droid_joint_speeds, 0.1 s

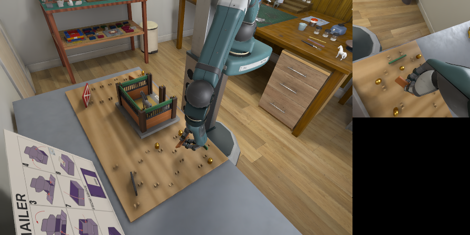R joints 60 44 90 45 -82, 300 -471 77, -55 -24 -80, 75 28 -60, 0, tips 15 41 124, 24 55 126, 7 56 125. Torso joints 608. Base. Camera 651 -785 653, -56 43 -70, 56 83 6

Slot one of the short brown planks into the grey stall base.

[0.22, -0.60, 0.63, -0.43, 0.87, 1.00, 0.000, 0.000, 0.000, 0.000, 0.000, 0.000, 0.000, 0.000, 0.000, 0.000, 0.000, 0.000, 0.00]
